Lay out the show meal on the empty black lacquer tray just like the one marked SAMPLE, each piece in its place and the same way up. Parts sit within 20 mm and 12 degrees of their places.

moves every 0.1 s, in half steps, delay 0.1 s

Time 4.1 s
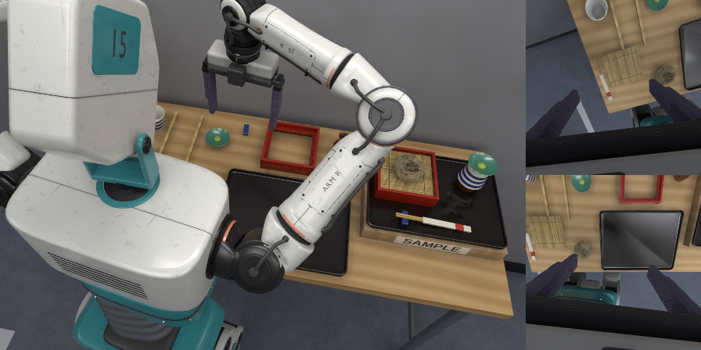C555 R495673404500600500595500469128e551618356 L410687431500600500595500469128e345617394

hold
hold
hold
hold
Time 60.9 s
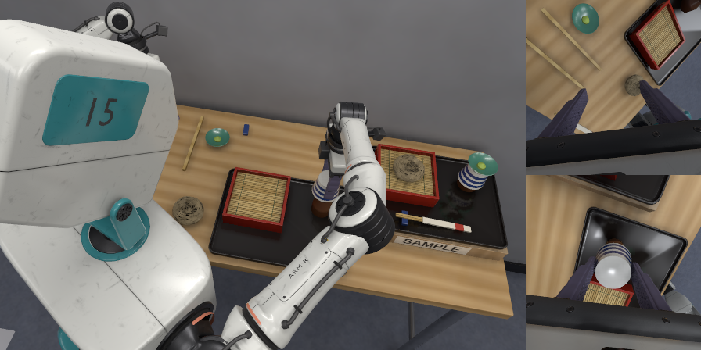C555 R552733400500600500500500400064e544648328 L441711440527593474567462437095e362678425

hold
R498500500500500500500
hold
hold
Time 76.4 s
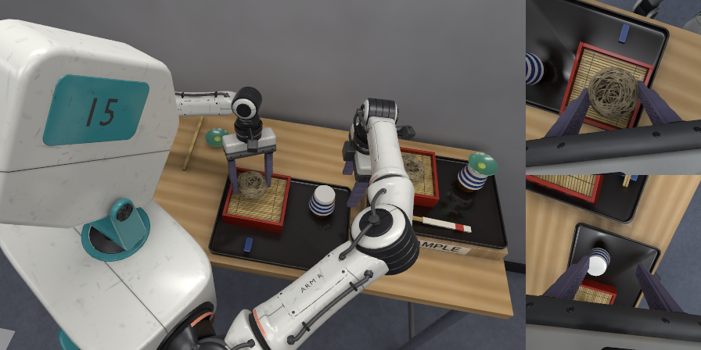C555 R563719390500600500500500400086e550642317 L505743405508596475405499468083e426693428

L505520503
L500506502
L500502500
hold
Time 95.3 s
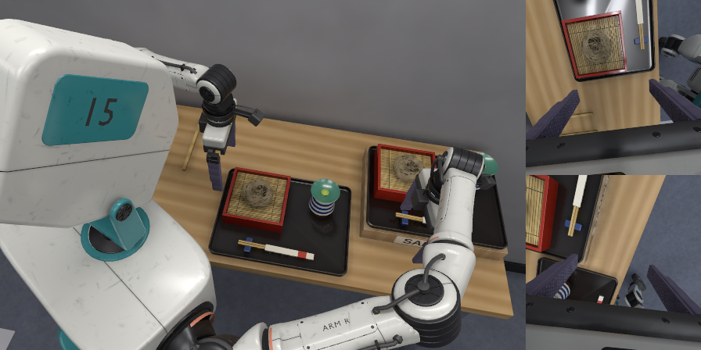C555 R596719359500600500500500400128e562645293 L483710401501600499482500402128e416660434

L500500500500500502500
hold
hold
hold
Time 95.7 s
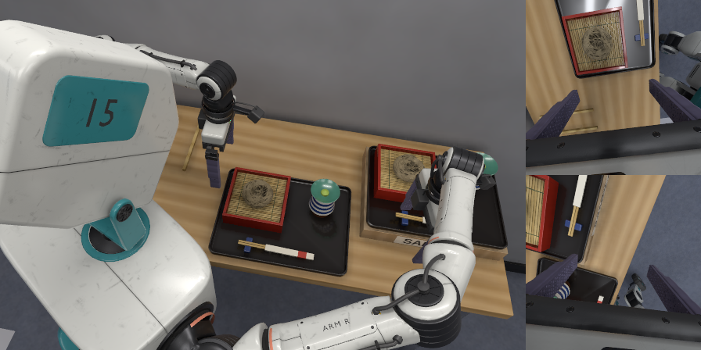C555 R596719359500600500500500400128e562645293 L483710401500600500482500402128e417659434

hold
hold
hold
hold
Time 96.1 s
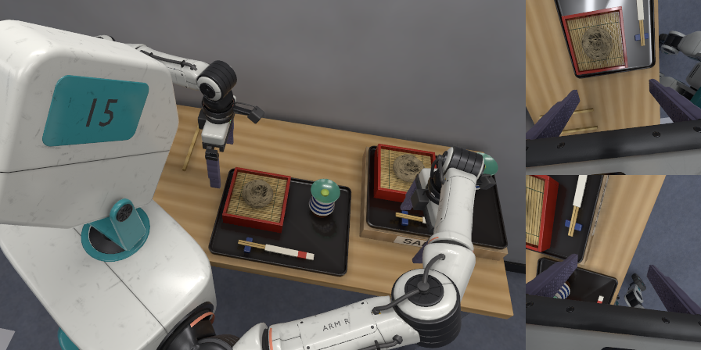C555 R596719359500600500500500400128e562645293 L483710401500600500482500402128e417659434

hold
hold
hold
hold
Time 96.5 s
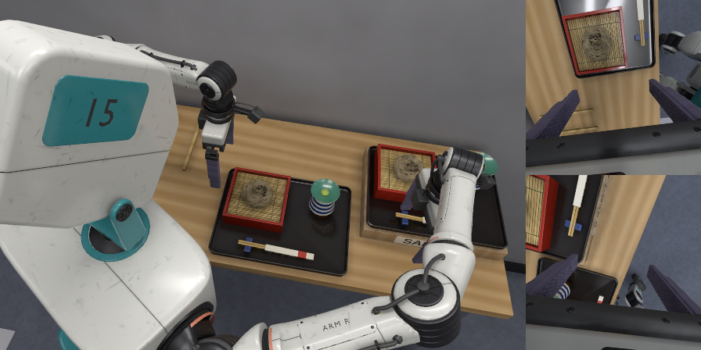C555 R596719359500600500500500400128e562645293 L482710401500600500482500402128e417659434

done
